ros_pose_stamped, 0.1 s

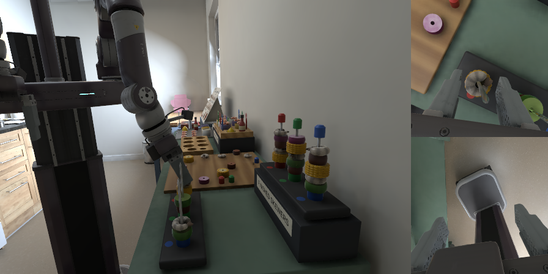R 310 -114 230, 0 0 -100, -26 -97 0, 94. L 435 230 91, 9 39 -92, 97 -25 -1, 48. Base. Camera 921 -23 317, -81 55 -23, 57 82 -4
right_pose: {position: {x: 0.3097, y: -0.1145, z: 0.2304}, orientation: {x: -0.992, y: 0.130, z: 0.000, w: 0.000}}
right_gripper: {position: 0.0940}
left_pose: {position: {x: 0.4353, y: 0.2301, z: 0.0909}, orientation: {x: -0.775, y: -0.597, z: -0.159, w: 0.129}}
left_gripper: {position: 0.0478}
base: {forward: 0.0000, left: 0.0000, turn_left: 0.000}

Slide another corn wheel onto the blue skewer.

right_pose: {position: {x: 0.3095, y: -0.1145, z: 0.2304}, orientation: {x: -0.992, y: 0.130, z: 0.000, w: 0.000}}
left_pose: {position: {x: 0.4411, y: 0.2468, z: 0.1232}, orientation: {x: -0.770, y: -0.604, z: -0.158, w: 0.131}}
left_gripper: {position: 0.0548}
base: {forward: 0.0001, left: -0.0001, turn_left: 0.000}
